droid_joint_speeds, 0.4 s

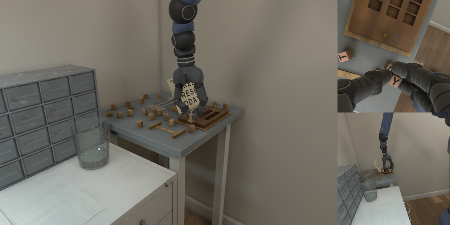R joints 9 130 -87 115 -19 17 -49, 56 -848 80, -12 5 -99, -71 69 13, 3, tips 0 -15 176, 15 5 175, -15 17 178. Torso joints 677. Base. Camera 445 -89 409, -34 -87 -36, -93 37 -1

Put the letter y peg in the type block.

[-0.28, 0.02, -0.01, -0.01, 0.22, -0.08, -1.50, 1.00, 0.000, -0.003, 0.001, 0.000, 0.000, 0.000, 0.000, 0.000, 0.000, 0.000, 0.000, 0.000, 0.000]
